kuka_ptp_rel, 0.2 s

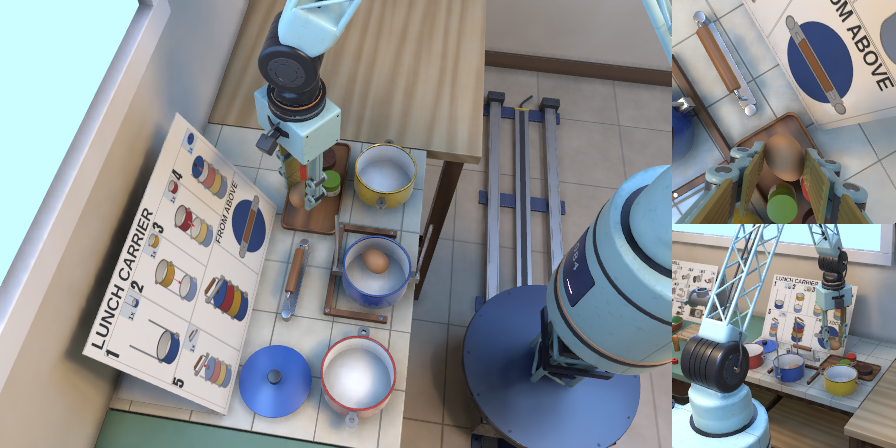R joints 3 36 119 0 24 -54, 686 -32 940, 1 0 -100, 78 -63 0, 45. Torso joints 156. Camera 542 559 1836, 7 -50 -86, -99 -15 1

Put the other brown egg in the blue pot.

PTP_REL {A1 -1.15, A2 -2.56, A3 3.37, A4 0.20, A5 -0.69, A6 -4.35}
GRIP(39.4)
